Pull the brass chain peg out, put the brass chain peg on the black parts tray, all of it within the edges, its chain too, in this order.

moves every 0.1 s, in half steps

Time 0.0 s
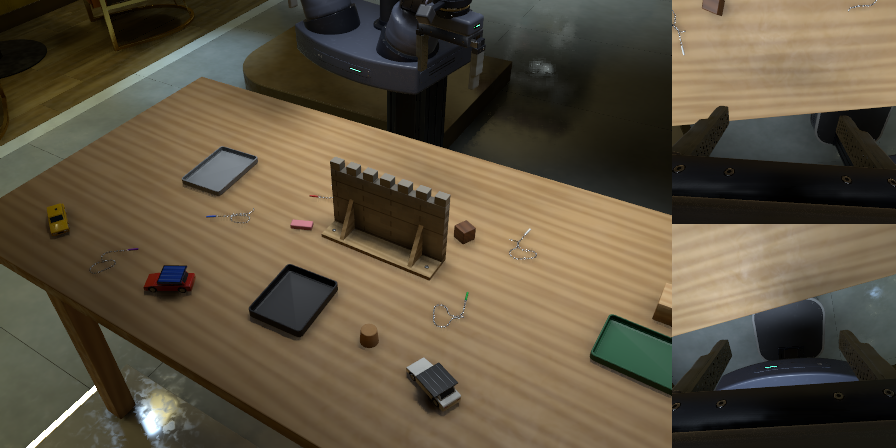C540 R456631609500600500429500571110e455557686 L543642524500600500429500571110e562562597

R499498503 L499498503
L499498503 B502504500
B509515500
R503500501 B517528500
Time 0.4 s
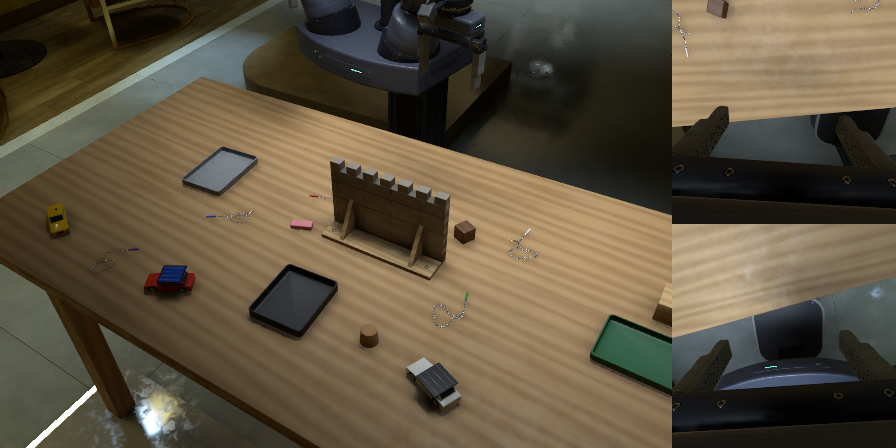C540 R456631605500600500429500571110e456557683 L544641520500600500429500571110e563562594

B523539501
B527546501
B528547500
B526543500
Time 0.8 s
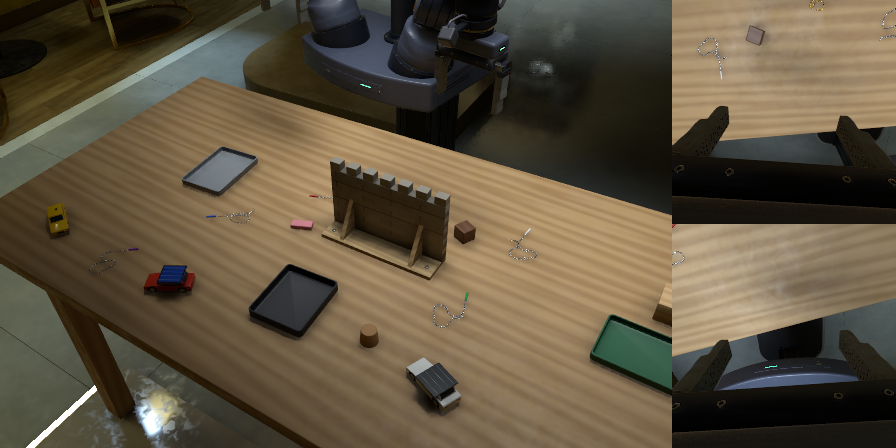C540 R463631583500600500429500570110e461557663 L550642498500600500429500570110e568562574

B519533501
B512520501
hold
hold
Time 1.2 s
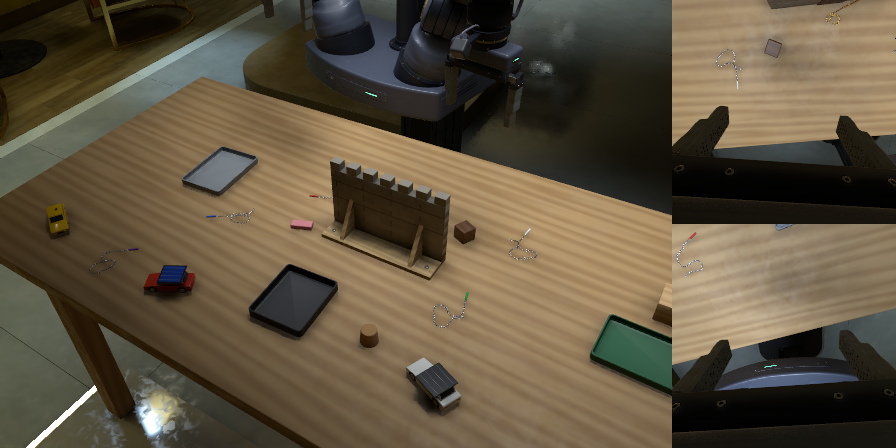C540 R465631575500600500429500570110e464557653 L552642490500600500429500570110e571562564

hold
R501500497
hold
hold
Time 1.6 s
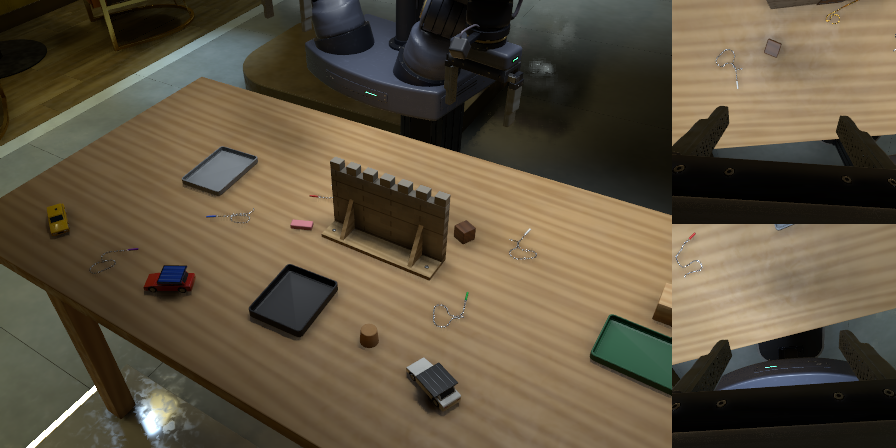C540 R465631575500600500429500570110e464557652 L553642490500600500429500570110e571562564

hold
L491506505495498504460
L482516504490498508460
L470526505483496513460
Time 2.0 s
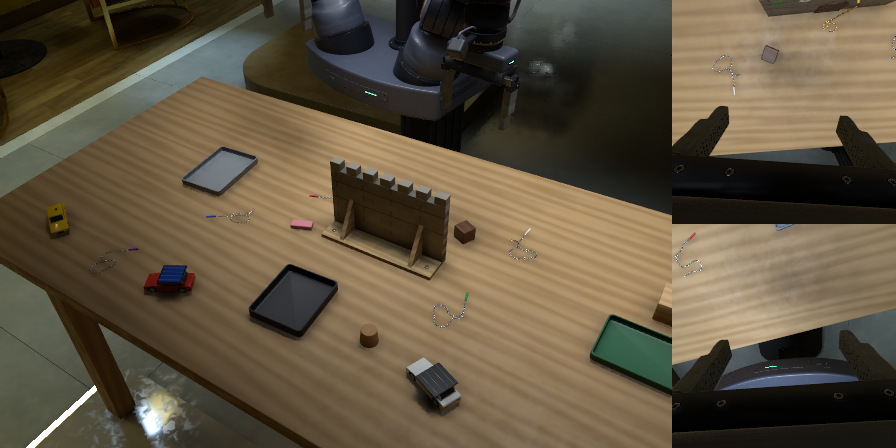C540 R465631575500600500429500570110e464557652 L550645490496600495428500569110e571562565

L459534505478494517500
L452540507474494521460
L447544507472494523460
L445546508470492524460
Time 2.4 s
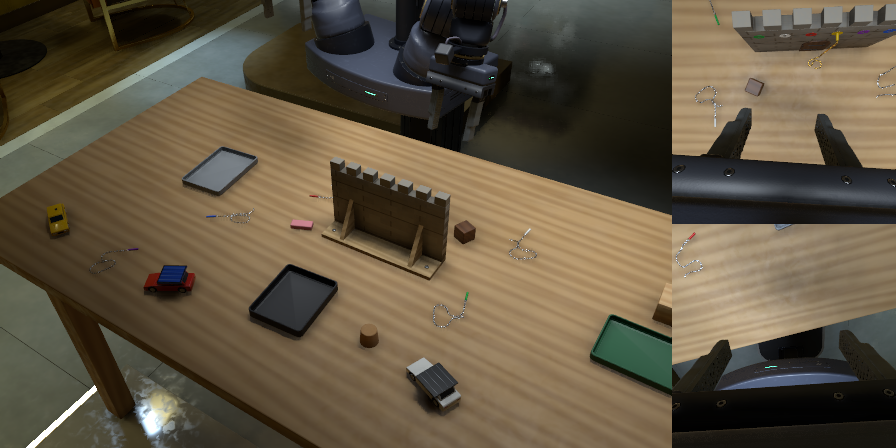C540 R465631575500600500429500570110e464557652 L539654491482595476425502566057e573560569

L446546505470492524460
L445544508471494526472
L445544508471494526500
L450540508472494523500
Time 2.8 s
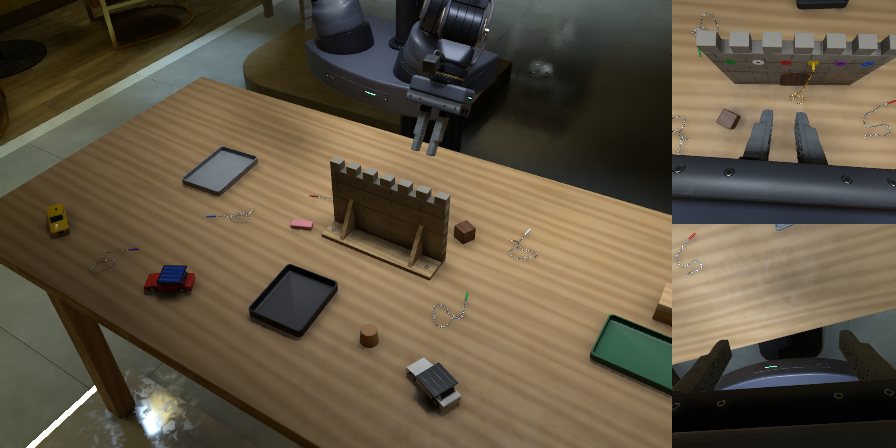C540 R465631575500600500429500570110e464557652 L527664492467583456421501561022e573560569

L456540508474494521500
L460538507475492518500
L462536506477492517500e517534438
L463526505480496516500
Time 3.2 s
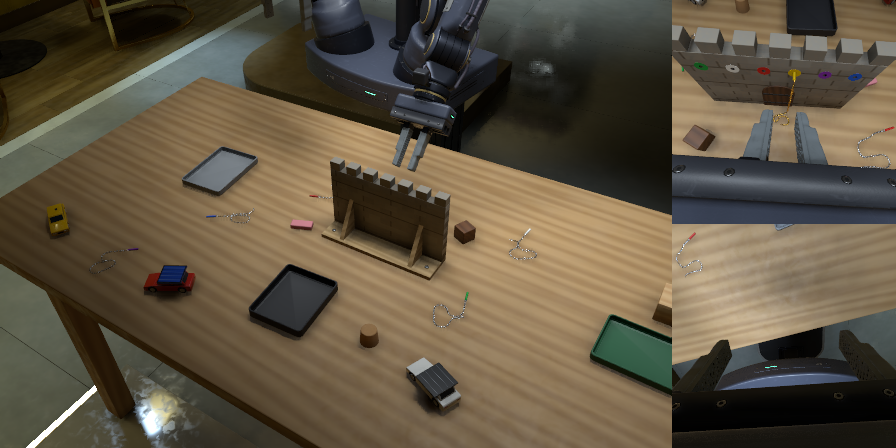C540 R465631575500600500429500570110e464557652 L519672493460570441418501557022e576566559

L470516505486498514500
L484508504490498508500
L495502504
hold
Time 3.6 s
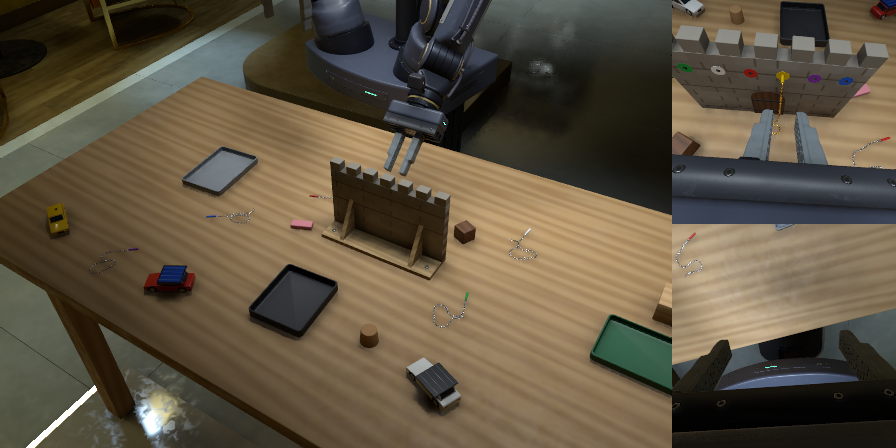C540 R465631575500600500429500570110e464557652 L516674493457564436417501556022e576570552

hold
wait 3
L501496504
hold
hold
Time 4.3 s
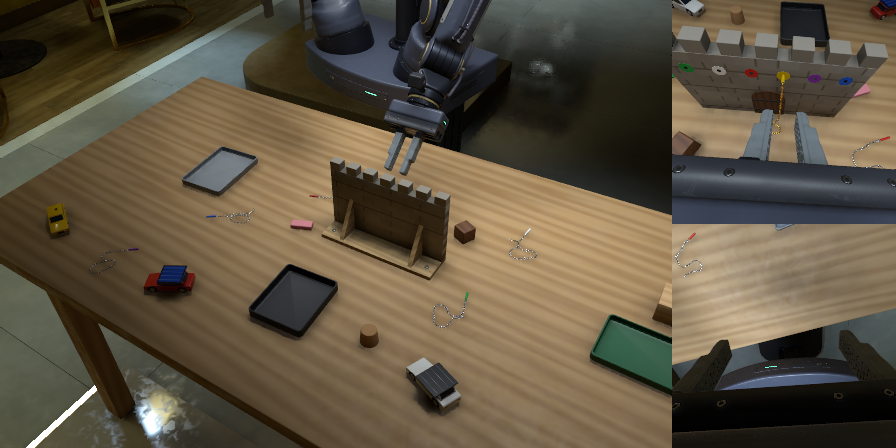C540 R465631575500600500429500570110e464557652 L516674493457564436417501556022e576569553

L498498501
L495502493501500502500
L489506483
L485510471
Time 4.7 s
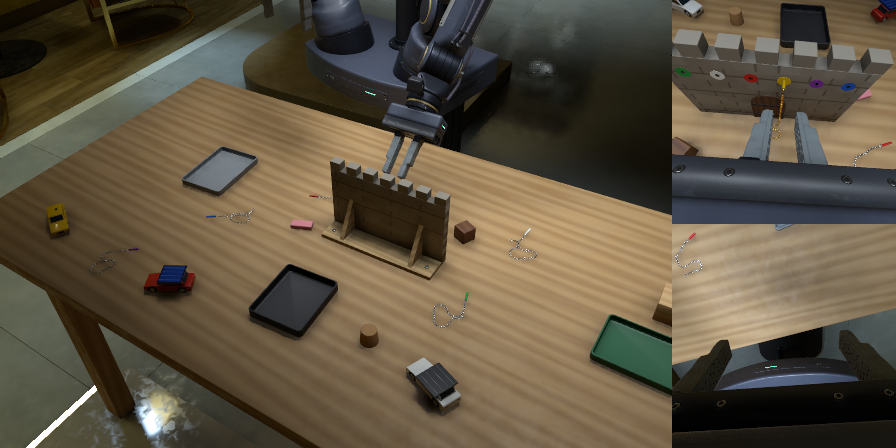C540 R465631575500600500429500570110e464557652 L515675490457564437417500556022e576571551

L482512468
L481508471
L485502478
L488498485
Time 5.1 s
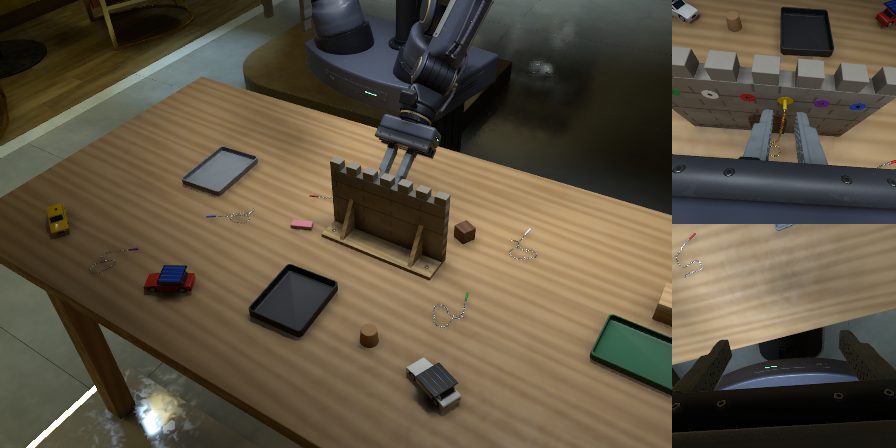C540 R465631575500600500429500570110e464557652 L511677484457564437417500556022e574574545

L491496488
hold
hold
hold
L499498503500500500478
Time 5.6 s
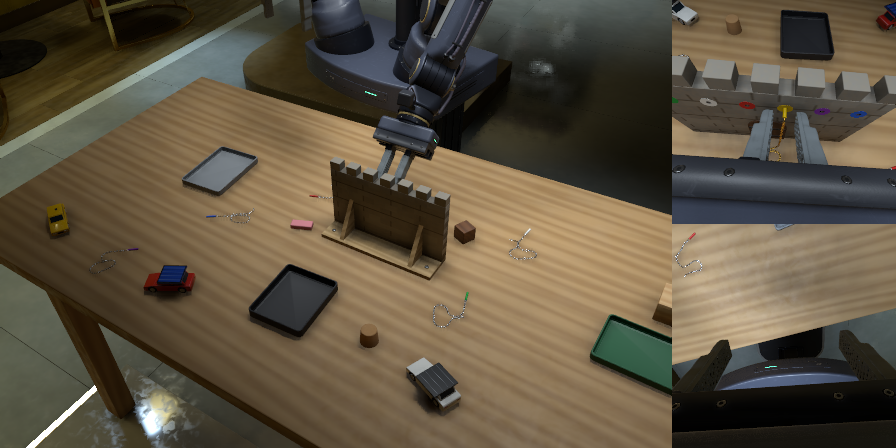C540 R465631575500600500429500570110e464557652 L510677483457564437417500556022e573574545

hold
hold
hold
hold
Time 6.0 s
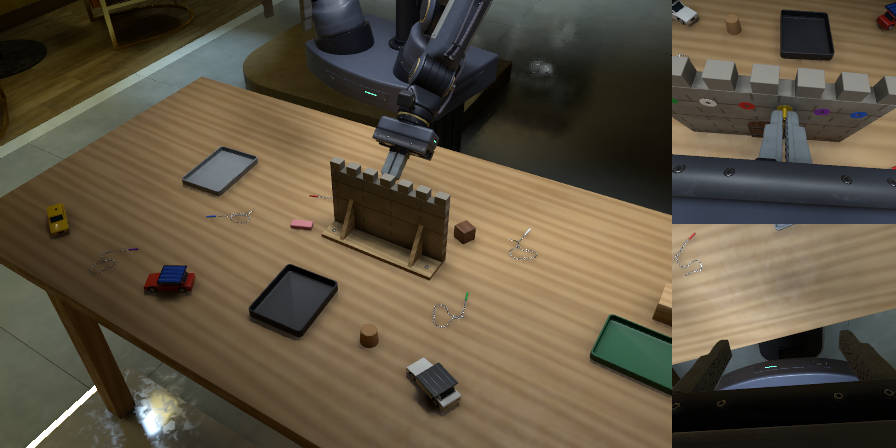C540 R465631575500600500429500570110e464557652 L510677483457564437417500556003e573574544

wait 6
L500498504
hold
hold
L503498507
L504498511
L508498516
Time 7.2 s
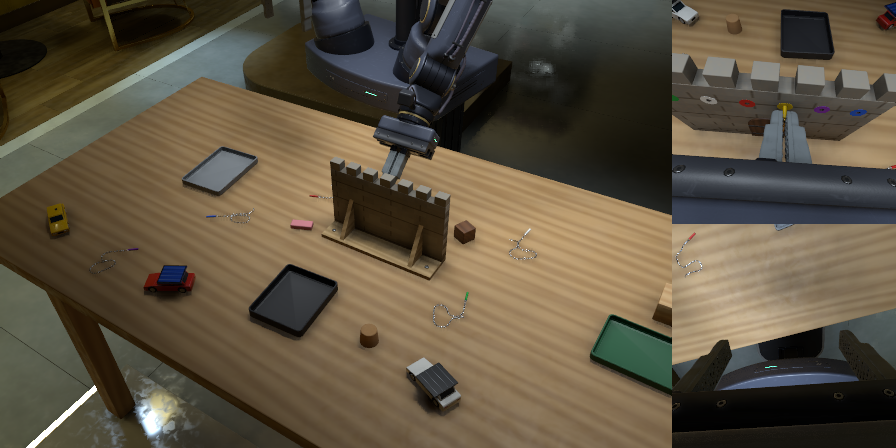C540 R465631575500600500429500570110e464557652 L511677484457564437417500556003e573574545

L512498521
L514498527
L513496523
L511498519
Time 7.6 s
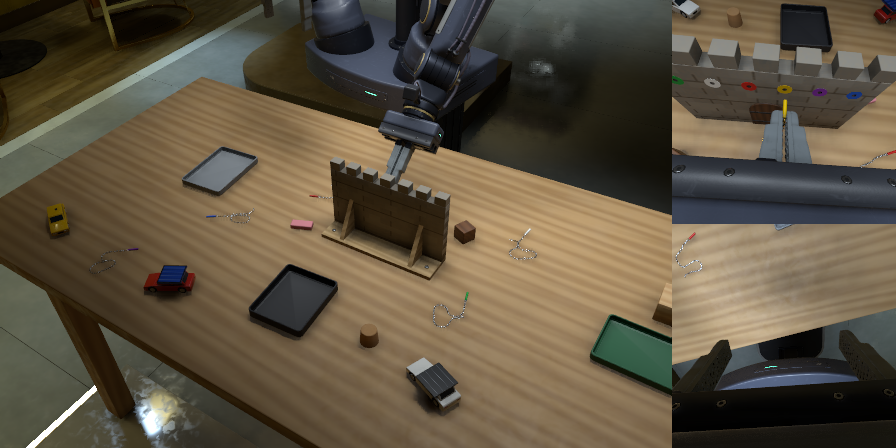C540 R465631575500600500429500570110e464557652 L513676488457564437417499556003e575573547

L509498514
hold
hold
hold
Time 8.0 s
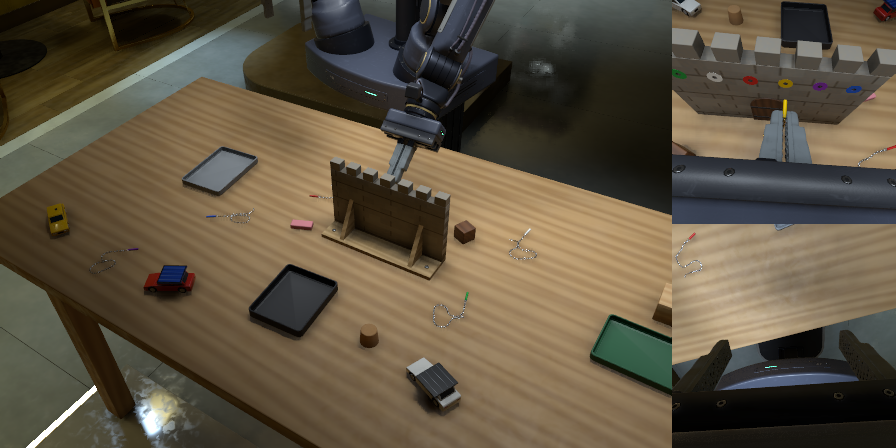C540 R465631575500600500429500570110e464557652 L514677489457564437417499556003e575572548

hold
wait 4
L500492504
L500486504
L500474504
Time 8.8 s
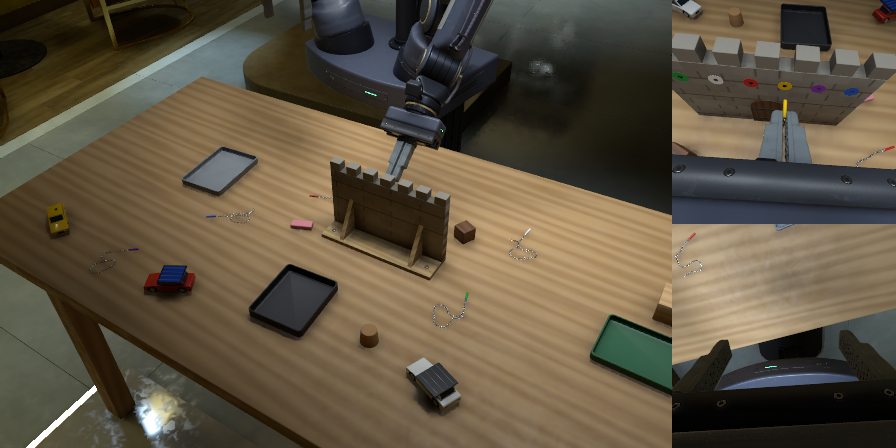C540 R465631575500600500429500570110e464557652 L514675489457564437417499556003e575571549

L498460507
L497444510
L495434510
L490426512
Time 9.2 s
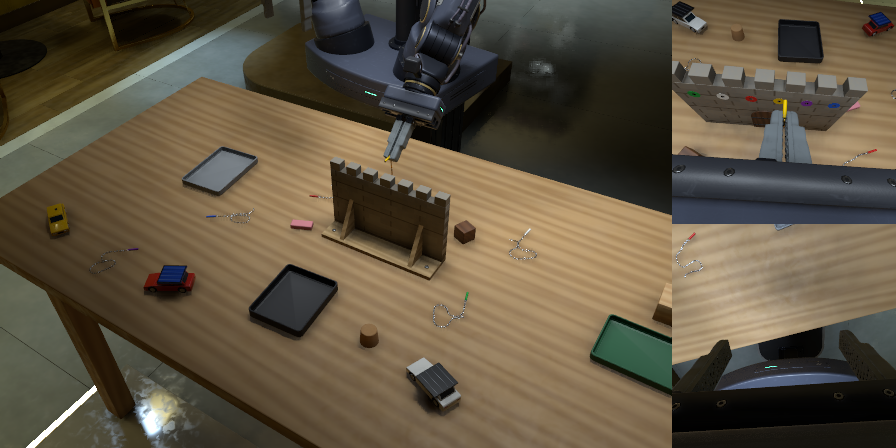C540 R465631575500600500429500570110e464557652 L513663491457564437417500556003e575565560

L483426517
L479438518
L477454517500500500500
L476462515
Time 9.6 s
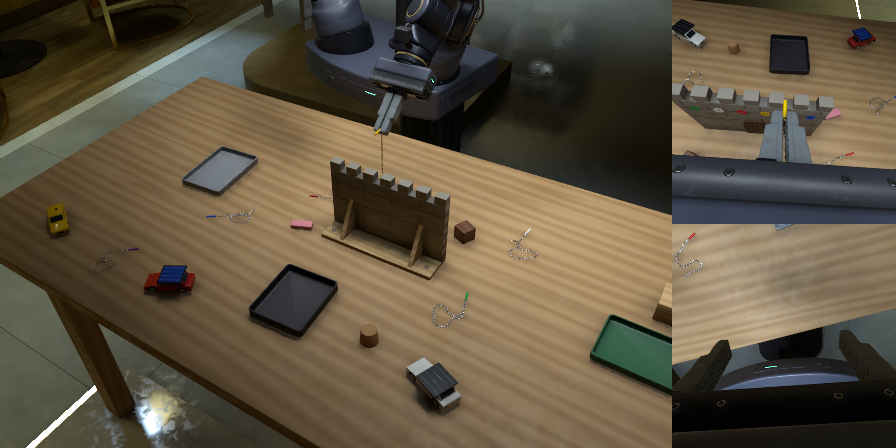C540 R465631575500600500429500570110e464557652 L509651494457565437417499556003e574560572

L477464517
L463464527502498499500
L443462536
L425472539503500497500
